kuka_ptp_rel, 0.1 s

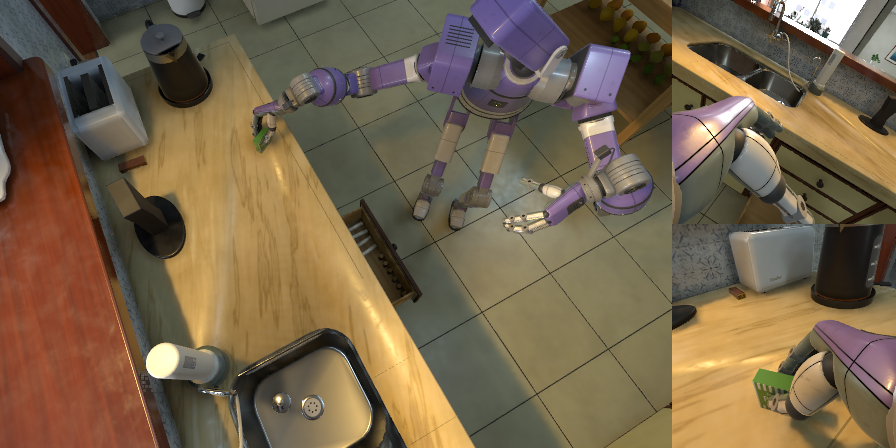R joints 26 52 49 99 20 -86 81, 393 -699 753, 58 -12 -81, -20 -98 0, 15, tips 16 29 125, 21 58 126, 4 59 125, -13 58 121. L joints 91 30 -17 114 77 -89 71, 503 42 937, -17 -81 -56, -98 16 7, 96, tips 15 12 123, 21 -106 124, 4 -106 125, -13 -107 122. Torso joints 344. Camera 1020 -226 1794, -36 -14 -92, -30 95 -3

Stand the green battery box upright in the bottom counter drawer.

R: PTP_REL {A1 0.56, A2 0.89, A3 -0.03, A4 0.12, A5 0.37, A6 -1.06, A7 0.01}
R: GRIP(0.2)
L: PTP_REL {A1 -0.04, A2 0.04, A3 0.05, A4 -0.01, A5 0.04, A6 0.01, A7 -0.04}
